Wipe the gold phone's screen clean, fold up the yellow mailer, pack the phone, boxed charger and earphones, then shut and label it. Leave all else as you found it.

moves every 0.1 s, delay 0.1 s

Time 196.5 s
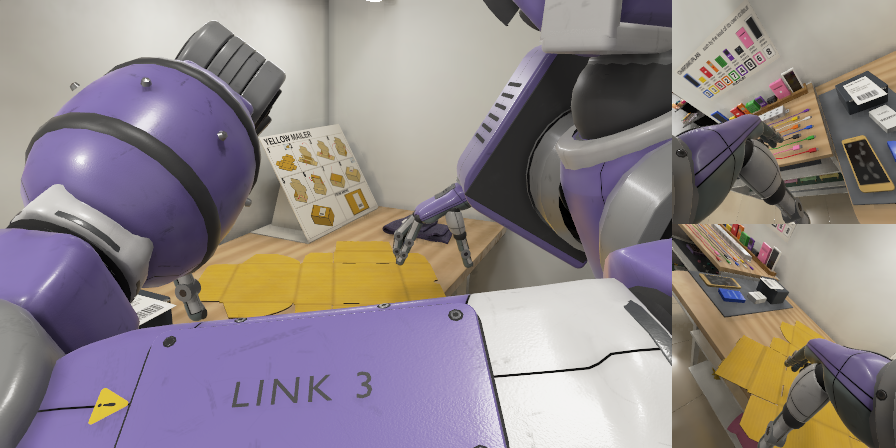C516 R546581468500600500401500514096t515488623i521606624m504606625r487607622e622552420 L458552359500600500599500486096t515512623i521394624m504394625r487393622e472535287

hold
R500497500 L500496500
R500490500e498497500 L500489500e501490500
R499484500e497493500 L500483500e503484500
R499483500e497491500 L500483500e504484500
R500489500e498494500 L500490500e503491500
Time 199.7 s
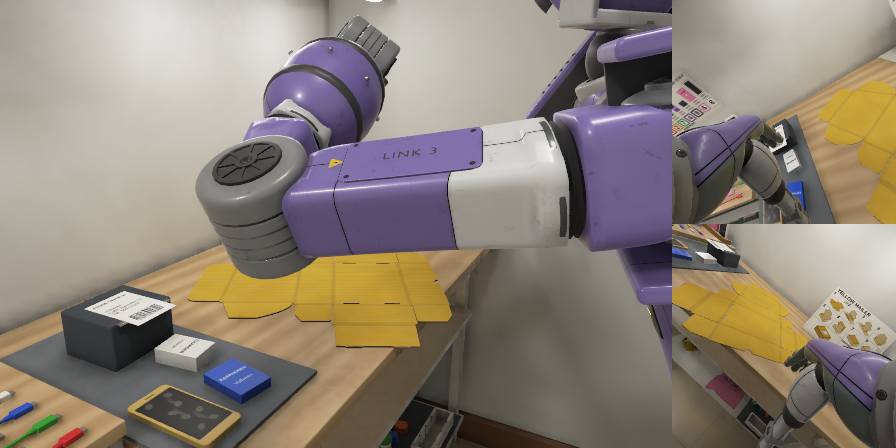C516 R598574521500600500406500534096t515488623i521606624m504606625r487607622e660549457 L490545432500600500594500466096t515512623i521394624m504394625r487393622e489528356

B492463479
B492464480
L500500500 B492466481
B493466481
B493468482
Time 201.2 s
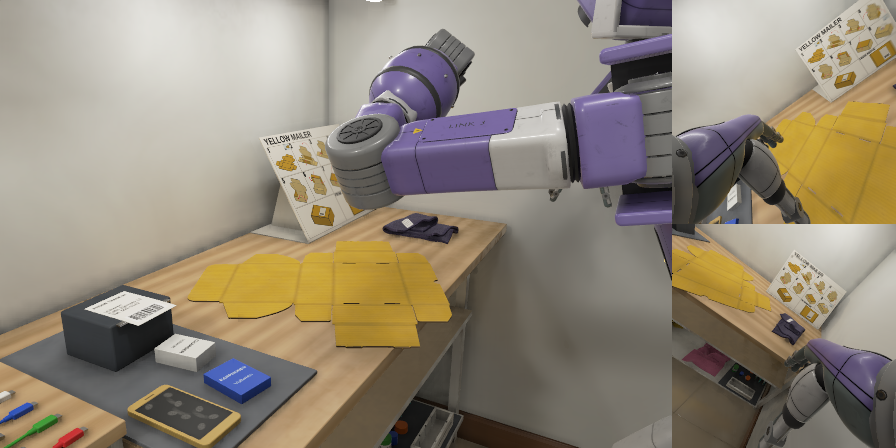C516 R647574554500600500413500549096t515488623i521606624m504606625r487607622e699549482 L526545485500600500587500451096t515512623i521394624m504394625r487393622e514528412

hold
hold
hold
hold
hold
Re494511502
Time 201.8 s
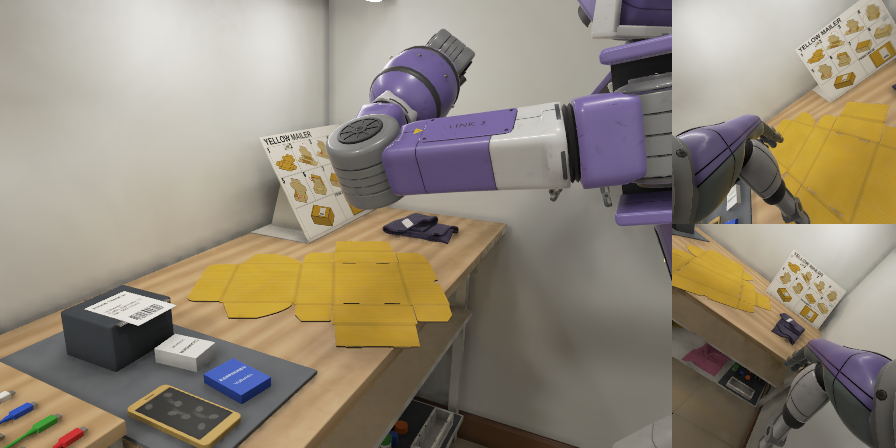C516 R647574554500600500413500549096t515488623i521606624m504606625r487607622e699549482 L525545485500600500587500451096t515512623i521394624m504394625r487393622e514528413

Re486523504
Re481528506
Re479527507
Re478526508
Re476524510
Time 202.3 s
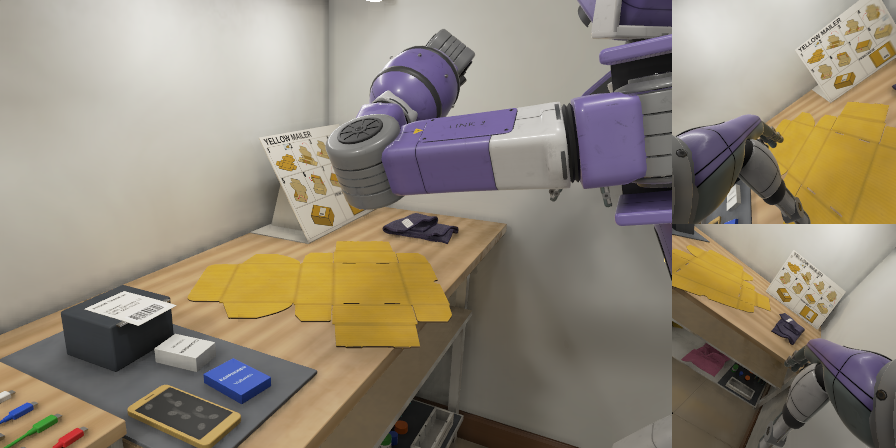C516 R647574554500600500413500549096t515488623i521606624m504606625r487607622e692560484 L525545485500600500587500451096t515512623i521394624m504394625r487393622e514528413

Re475523511
Re475520511
hold
Re493504503
hold
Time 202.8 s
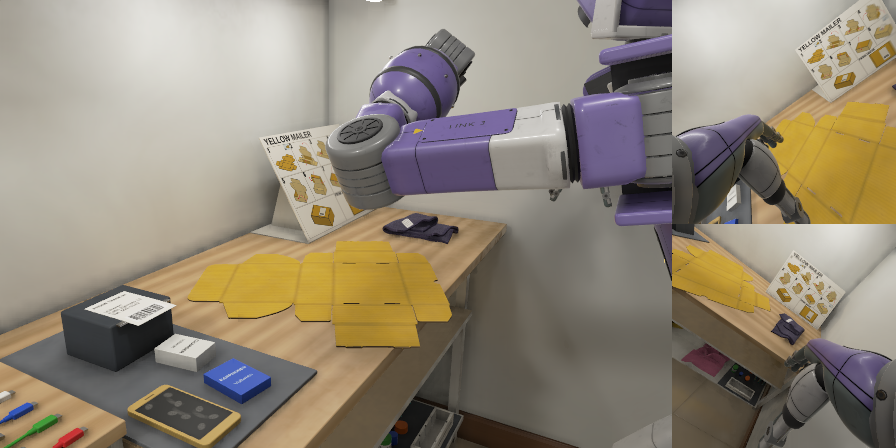C516 R647574554500600500413500549096t515488623i521606624m504606625r487607622e680571489 L525545485500600500587500451096t515512623i521394624m504394625r487393622e514528413

hold
hold
R480500509500502500500t500502501i500498501m500498500r500498500e506492507 L490504484502500503500t500498501i500502501m500502500r500502500e489493477
R459501518500504500500t500507501i500493501m500492500r500492500e502491517 L480508467503500506500t500496501i500505501m500505500r500505500e480484453
R450501521500505500500t500511501i500489501m500488500r500488500 L475511459504500507500t500496501m500505500r500505500e480479442
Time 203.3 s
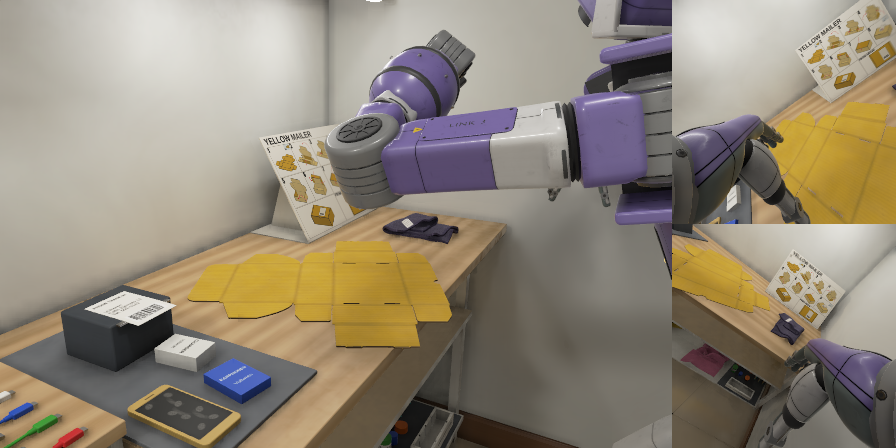C516 R644574556500600500413500550096t515488623i521605624m504606625r487606622e680570490 L524546483498600501587502451096t515512623i521395624m504394625r487394622e512527409

R450500521501505500500t500507500i500494500m500489500r500489500 L476511461504500507500t500494501i500506500m500505500r500505500e486480442
R451500522501505501500t500505500i500496500m500495500r500495500 L477511461504500506500t500494500i500505500m500505500r500505500e492490443
R452501522500505501500t500505501i500497500r500498500 L477510461504500506500t500495500i500505500m500505500r500505500e498502445
R450501522500504501500t500516501i500490501m500496500r500499500 L476510460504500507500t500496500i500505500m500505500r500505500e503507444
R450500522501504500500t500502500i500499500m500499500 L476511461504500507500t500495500i500505500m500505500r500505500e508509445
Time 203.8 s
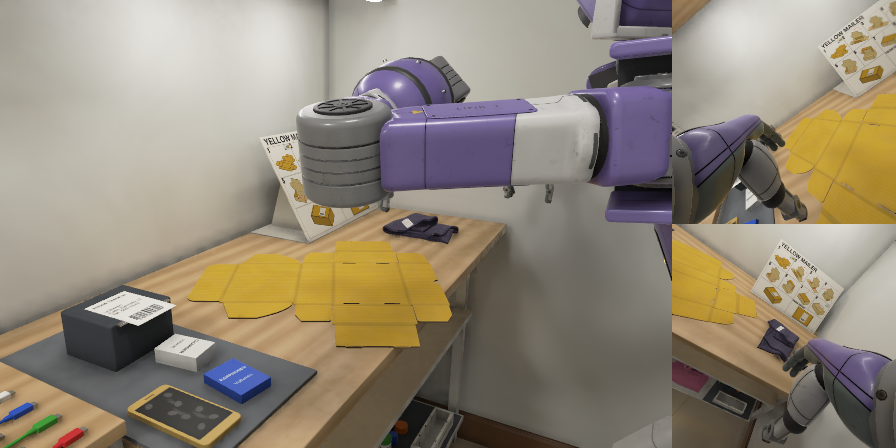C516 R618575567500600499418501557079t515500624i521594625m504594625r488594622e673567505 L511551461485598509586518452084t515503624i521404625m504403625r488402622e506521378

R451501521501505500500t500509500i500496500m500497500 L476511462504500507500t500495500i500505500m500505500r500505500e513512445
R452500521501505501500t500493499i500503499m500501500 L477510462503500507500t500495500i500505500m500505500r500505500e517509446
R451500522501505501500 L476510461504500507500t500495500i500505500m500505500r500505500e523504445
R451501522501505501500 L476512462504500507500t500495500i500505500m500505500r500505500e526500446
R451501522501506501500i500501500 L476511462504499507500t500496500i500505500m500505500r500505500e528495450
